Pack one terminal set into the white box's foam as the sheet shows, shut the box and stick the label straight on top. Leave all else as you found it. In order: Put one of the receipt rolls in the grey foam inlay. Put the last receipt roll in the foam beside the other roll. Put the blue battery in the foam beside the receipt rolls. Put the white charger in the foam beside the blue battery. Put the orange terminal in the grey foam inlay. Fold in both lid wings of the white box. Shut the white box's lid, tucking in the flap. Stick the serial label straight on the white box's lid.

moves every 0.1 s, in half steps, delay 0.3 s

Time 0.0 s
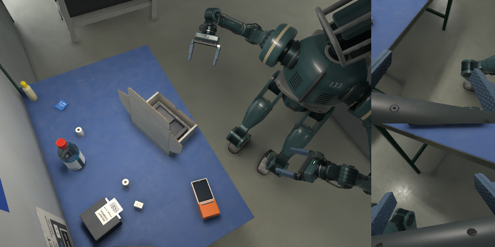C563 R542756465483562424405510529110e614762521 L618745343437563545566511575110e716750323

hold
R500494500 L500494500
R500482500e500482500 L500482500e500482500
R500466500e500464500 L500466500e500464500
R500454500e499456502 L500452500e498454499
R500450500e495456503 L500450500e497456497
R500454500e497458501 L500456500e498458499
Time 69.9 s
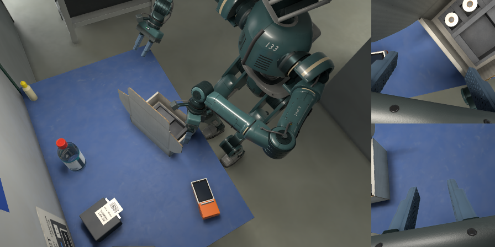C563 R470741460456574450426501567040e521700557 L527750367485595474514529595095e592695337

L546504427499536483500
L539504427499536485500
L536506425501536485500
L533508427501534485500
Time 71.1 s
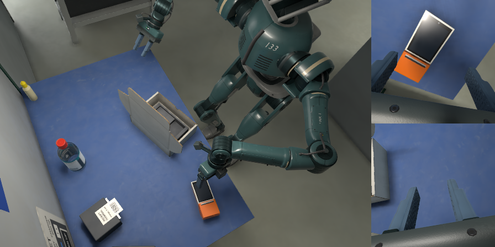C563 R470741460456574450426501567040e521700557 L547755322500598482584510553095e622694326

L495512471503522492500
hold
R500500500 L500500500
hold
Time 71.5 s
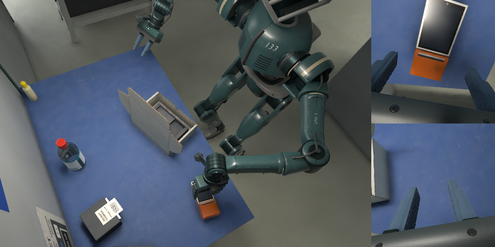C563 R470741460456574450426501567040e521700557 L545760311505599484595500530095e618696326

L501506498
L503530492
L508558484
L508570482498500499500
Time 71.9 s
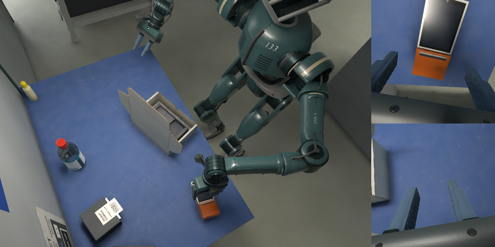C563 R470741460456574450426501567040e521700557 L545760311505599484596500529095e617696327

L508564484e493518502
L506552489
L503538492
L501522496
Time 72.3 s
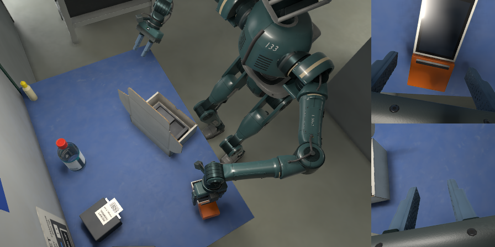C563 R470741460456574450426501567040e521700557 L547772308505598483596500529095e617701327

hold
hold
L501500498500500500462
L501500498
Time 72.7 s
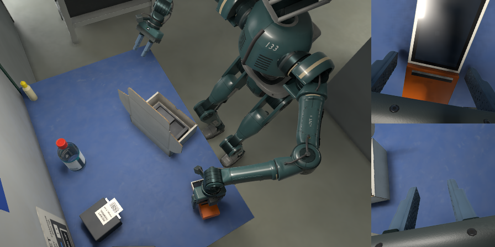C563 R470741460456574450426501567040e521700557 L547779307505598483596500529095e616703327

hold
hold
hold
hold
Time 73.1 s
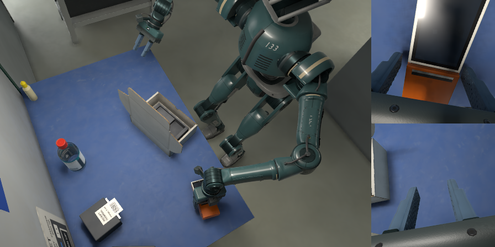C563 R470741460456574450426501567040e521700557 L547779306505598483596500529079e616703327

hold
hold
L499468504
L497436514502498501500
L492422535503490503500
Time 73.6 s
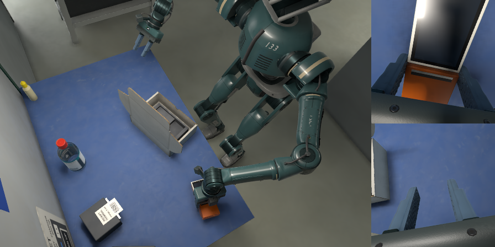C563 R470741460456574450426501567040e521700557 L547779307505598483596500529068e616703327

L490428560505484504500
L486436580506484502500
L483450589504486501500
L480460597503486503500
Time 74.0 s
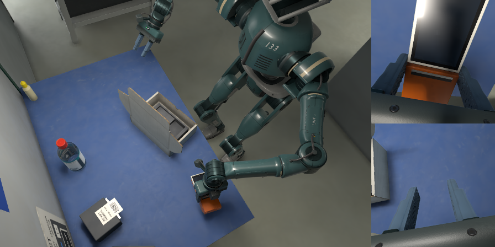C563 R470741460456574450426501567040e521700557 L546767312504599485594501534067e617699327

L482466597504486501500
L481468601506488502500
L479474601506490502500e465482511
L479478601504490501500e460484514
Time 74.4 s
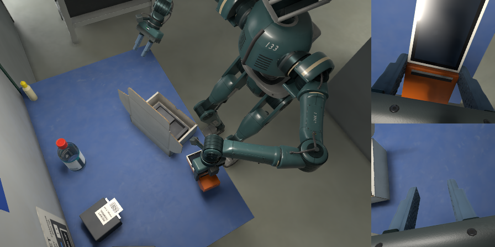C563 R470741460456574450426501567040e521700557 L543756331504599487590502544067e616695327

L478478602504490501500
L478482602504488501500
L477484600504488501500
L476486602504490501500
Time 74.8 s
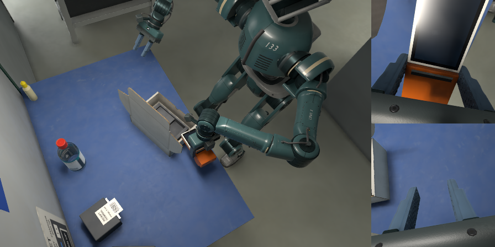C563 R470741460456574450426501567040e521700557 L539750353503599490586502551067e608692329

L476488604503490503500
L475490601503488503500
L473494601504486501500
L469504599506484502500
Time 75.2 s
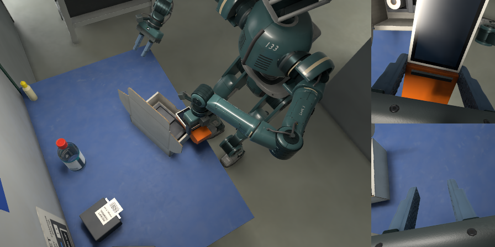C563 R470741460456574450426501567040e521700557 L534747375503600493581502558067e596691335

L466514594506482502500
L461530571506482502500
L461542546505482504500
L474530521
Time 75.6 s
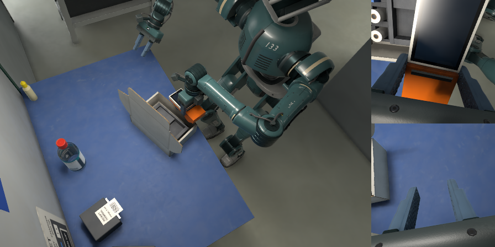C563 R470741460456574450426501567040e521700557 L528747397502600496574501567067e582691345

L492510506
L498500499502500501500
L501500498
L497502495
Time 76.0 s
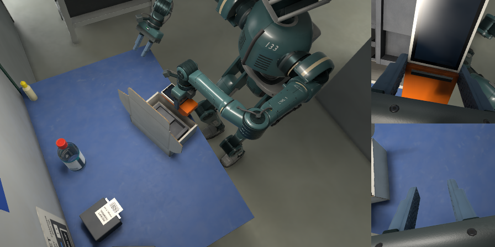C563 R470741460456574450426501567040e521700557 L521753406501600499567500574067e574695353

L482508479501500503500
L465516459504500506500
L458524450506500506500
L459528453504500506500
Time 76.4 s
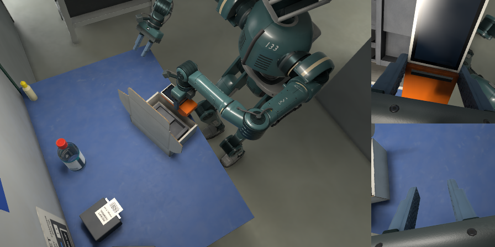C563 R470741460456574450426501567040e521700557 L520754405500600500567500574067e574695353

L468534464
L477540475501498503500
L485540487
L494538492499500502500
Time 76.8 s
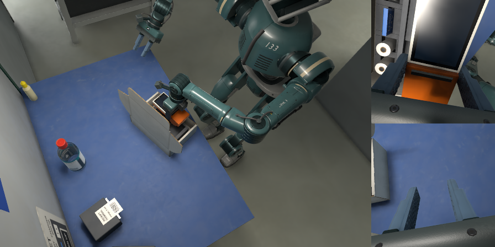C563 R470741460456574450426501567040e521700557 L512759395497600503567500574067e576699351

L497532497
L500530500
L500526500
L501524498
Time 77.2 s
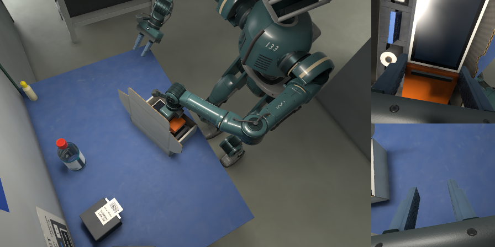C563 R470741460456574450426501567040e521700557 L509768392496600504567500574067e575703352

L506516496
L509508492499500497500
L506506496494500494500
L500510500491500490500
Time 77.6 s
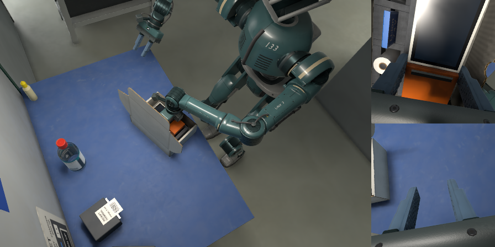C563 R470741460456574450426501567040e521700557 L509774392496600504567500574067e576706352

L499506502494500492500
L500500500
hold
hold
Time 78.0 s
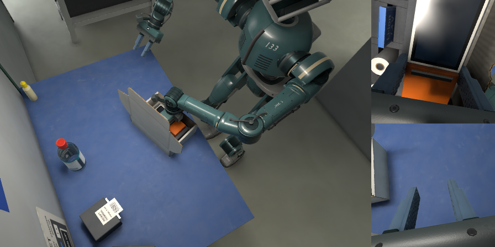C563 R470741460456574450426501567040e521700557 L510776391501600499567500574067e574707354

R499498491509486499500 L500500500500500500510
R498494480519474500500
R496490473523468501500
R495490471523468501500 L500500500
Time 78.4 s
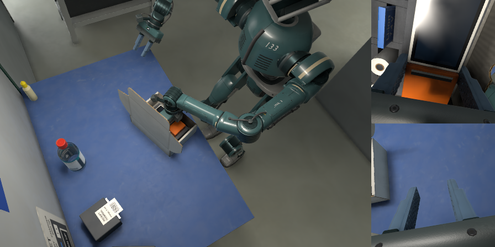C563 R470741460456575450425500566040e521700557 L510776391502600499567500574067e573707355

R492486466521468501500 L500494500
R491484459520468503500e455524439 L500484500
R489482450518466502500e453518427 L500456500
R487480445519466500500e453512421 L504428499
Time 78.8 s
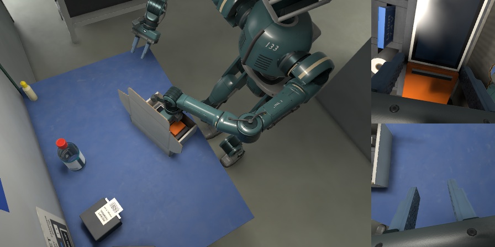C563 R469739454467582454412490546040e514707550 L510775391502600499567500574077e573707355

R487478443517466499500 L518410497e513448479
R486474441517466499500 L531406496502500501463
R485474438515466499500 L541402491504500501500
R486474436513466498500 L546406484506500502500
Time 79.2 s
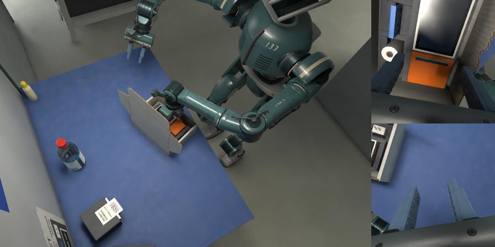C563 R466735443478589459403485520040e503711534 L511764391501600499567500574077e574702353

R486474436513464498500 L546404475506502502500
R487474439513464498500 L544408468508502503500
R486476442511464497500 L538414456509502505500
R487476445509464497500 L530424441508502507500
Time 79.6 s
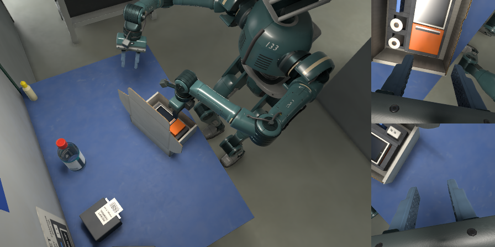C563 R463730429489593465401486493040e496709515 L520743388499600502567499574050e581691346

R489478450510464495500 L517438423509502510500
R489480456508464494500 L501452410509504510500
R491484463508464494500 L482472401509504511500
R492488472506464496500 L470486399509504511500
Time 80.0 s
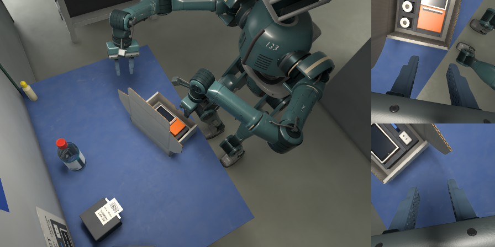C563 R460724417501596472407490465040e493702495 L527725377495600507568498573040e593685337

R494490475506462494500 L460496398506504513500
R496490480506466494500 L458500410504504512500
R497494489503480497500 L472502444
R498498499500492500500 L489502482501500503500
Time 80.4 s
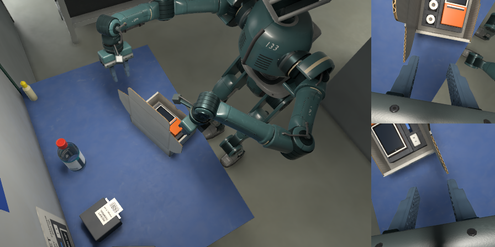C563 R459721409512597479420497440040e495694478 L523720356487598515570498571040e601685333

hold
hold
R499502497 L500500500 B501499501
B502495505
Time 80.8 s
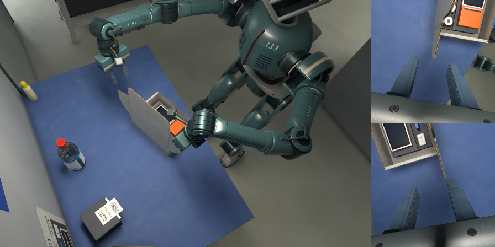C563 R459720407517597483429500430040e499689468 L518720346483597518572500570040e600686333

B503487513
R499500502 B504481520
B505479521
B504484516
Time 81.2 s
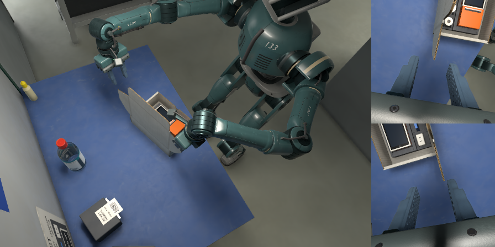C563 R458720406517597483430500429040e498689468 L518720346483597517571500571040e600686334

hold
hold
hold
hold
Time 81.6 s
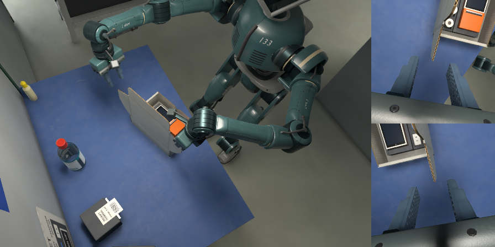C563 R455720404518597484434500425040e492689467 L518720347482597516567500575040e601686339

hold
hold
R501504498 L500504500
R506522496 L496524505
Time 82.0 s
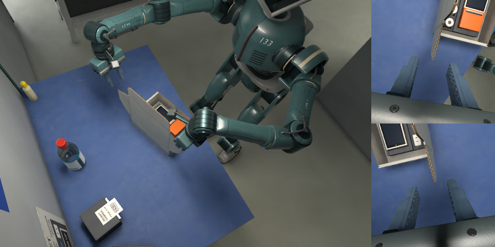C563 R455720403518597484433500425040e492689467 L519720346482597516567500574040e601686339

R509544492 L493548508
R510554491 L491560508
R510554489 L490560509
R512554489 L492558512
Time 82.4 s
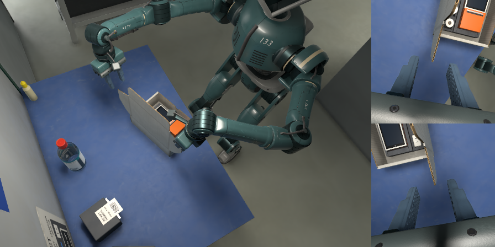C563 R456723403518597484433500425040e491690468 L518723347482597516567500574040e601687338

R510550491498500499500 L492552510
R506532496 L496534505
hold
hold
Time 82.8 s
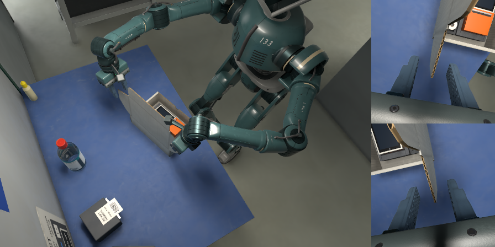C563 R458735400518597484433500425040e490697469 L516736349482597516567500574040e601693338

R500500500500500500460 L500498500500500500460
L500500500
hold
hold
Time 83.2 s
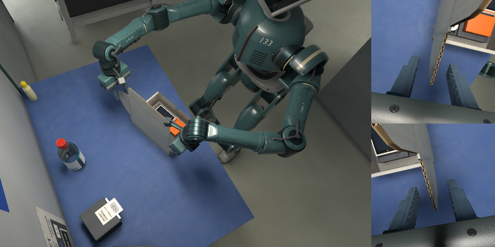C563 R459738400518597483433499426040e490700470 L516739350482597516567500574040e600695338

hold
hold
hold
hold
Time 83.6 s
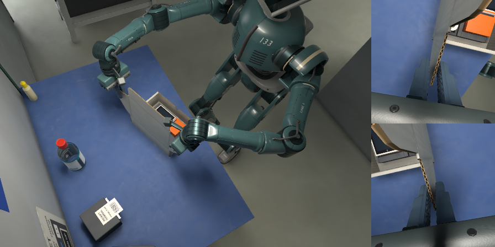C563 R459738400518597483433499426004e490700470 L516739350482597517567500574008e600695338

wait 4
R502498501
L501500498
hold
hold
R505500504500516500500 L503500503498484499500
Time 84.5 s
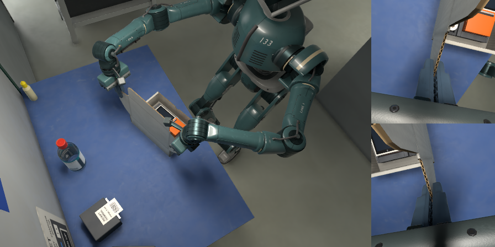C563 R459738400518597483433500426002e490700470 L516739350482597517567500574002e600695338

R511500506500530500500 L506500508498468499500
R512500508500536500500 L506500513501462498500
R513500506500538500500 L506500513501462498500
R513500504500538500500 L506500513501464498500
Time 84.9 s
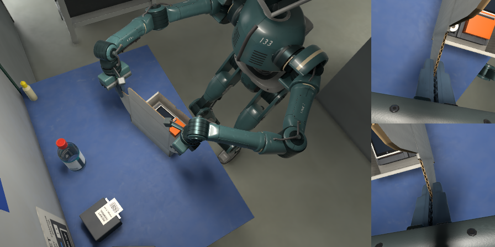C563 R459738401517597482427500431002e489701472 L516739350481597515561500579002e601695338

R513500504500536500500 L506500515501464498500
R513500504500536500500 L504500514501462498500
R514500503500538500500 L502500513501462498500
R514500503500538500500 L502500513501462498500
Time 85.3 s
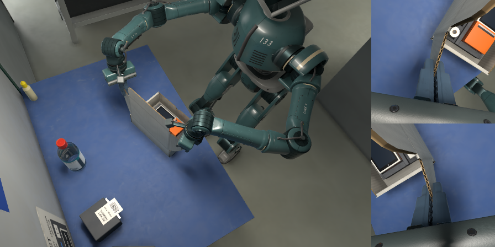C563 R462738402511597478411500454002e487704479 L518739353477597509537500593002e604695337

R515500501499538502500 L501502515501462498500
R515500501497538501500 L501502515500462500500
R516500501497536501500 L501502517500464500500
R516502501497536503500 L501502517500464500500
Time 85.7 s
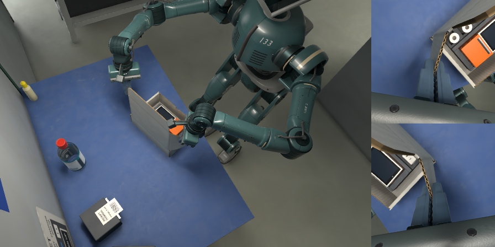C563 R465738403505597476402500480002e486706484 L519739356475597502510500600002e605694337

R517502499495536503500 L501502517499462502500
R517502499495536503500 L501504517499462502500
R517502499493536502500e501516509 L501504517499464502500
R515502499492536504500e502518507 L500504519499464504500
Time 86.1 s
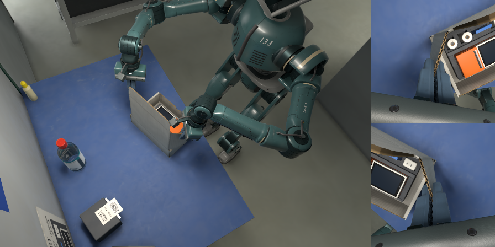C563 R468738404497596474400499508002e486708487 L519739359474596494482501598002e604693337

R515504499492536504500 L498504518499464504500e483494507
R517504499491538503500 L498506518498464506500e480494508
R517504499491536503500 L498506518498464506500e480496510
R517506499488536504500 L500508519497464508500e477500511
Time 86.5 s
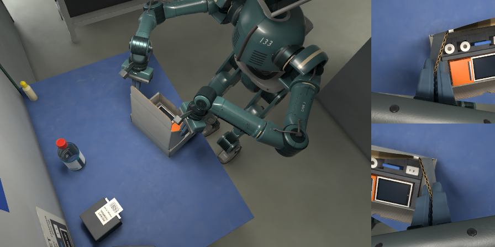C563 R472738404488595472406498535002e486711489 L519739363473595484456503590002e601693338

R517506499485534506500 L500508519497464509500
R518508502483532507500 L502510520496468511500
R519512506480530510500 L506514521491470514500
R520518511476522515500 L511520523485478518500
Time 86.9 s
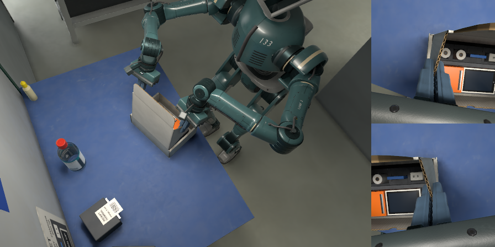C563 R476739404478593470419499559002e486714491 L518740367472592473433502575002e597692340

R520524517475512519500 L516526522480488521500
R520528522473506523500 L520530522478494522500
R518530521473504523500 L518532521476496521500
R516532520473502523500 L519534519476498521500
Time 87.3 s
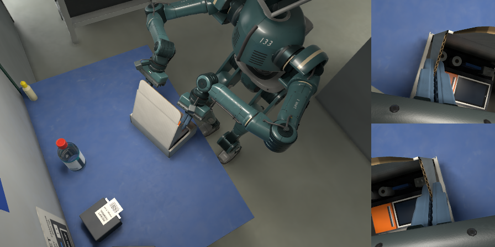C563 R480742406463584461431503573002e487719496 L520743371465584459421497561002e593693342

R515530518477500520500 L518532516477498520500
R511518512486500510500 L511520510486498510500e478500514
Le490484505
R500500500501500498500
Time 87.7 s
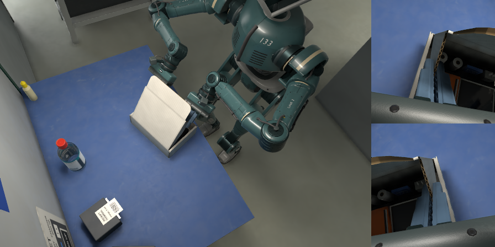C563 R484748410448566446432506573002e490727509 L524749376451566443421494561002e590698344

hold
L501502498501498498524
hold
hold
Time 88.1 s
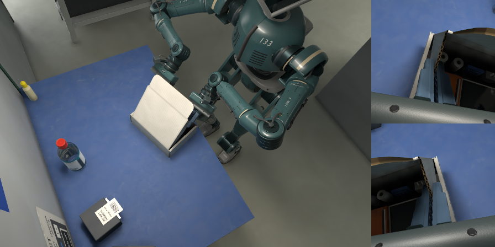C563 R485750411446562443431506573002e492729513 L525751377449563441421494561002e587697345

hold
hold
hold
L503496505500502500500
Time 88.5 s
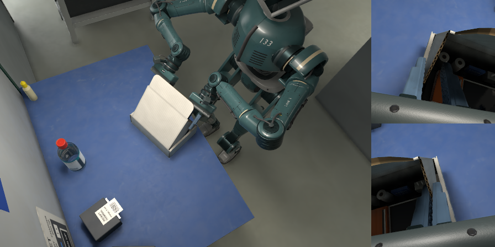C563 R485750411446562444431506573002e492729513 L525751377450563440420494560026e587697345

L523472527499506497500e492456506
L544448544497510495514e487416513
L542452537509510499500e511432499
L530470518523506501500e539472479
L514486503533502503500e559498463
